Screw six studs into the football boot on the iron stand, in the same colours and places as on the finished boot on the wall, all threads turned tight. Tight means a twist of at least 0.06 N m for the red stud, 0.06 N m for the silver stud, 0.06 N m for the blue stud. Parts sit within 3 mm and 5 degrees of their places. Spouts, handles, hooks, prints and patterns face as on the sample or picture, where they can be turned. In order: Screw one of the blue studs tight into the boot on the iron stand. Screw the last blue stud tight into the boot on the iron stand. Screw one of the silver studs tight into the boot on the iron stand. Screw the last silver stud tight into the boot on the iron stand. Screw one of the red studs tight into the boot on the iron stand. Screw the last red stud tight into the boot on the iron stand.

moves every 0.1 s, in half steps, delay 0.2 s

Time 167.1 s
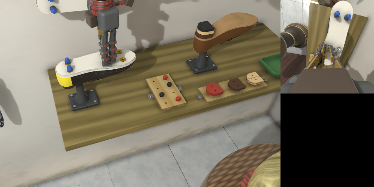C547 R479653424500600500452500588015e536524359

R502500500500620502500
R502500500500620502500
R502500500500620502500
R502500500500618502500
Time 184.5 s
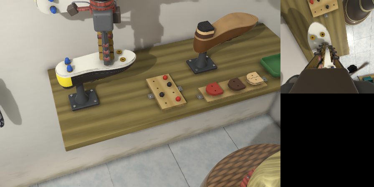C547 R479653424500600500501500400014e536523359

R502496500500526500500
hold
hold
R502496500502500500510
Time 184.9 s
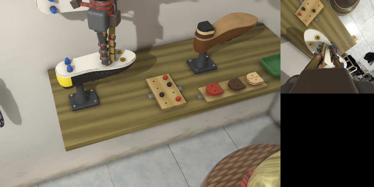C547 R479653424501600500467500406014e536524359

R502496500502500500508
hold
R504498501500498500500
R504498499
hold
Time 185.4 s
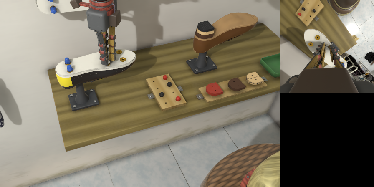C547 R479653424501600500467501406023e536524359

R502494498500494500500
R502496498500470500500
R502496498500442500500
R502498498500412500500
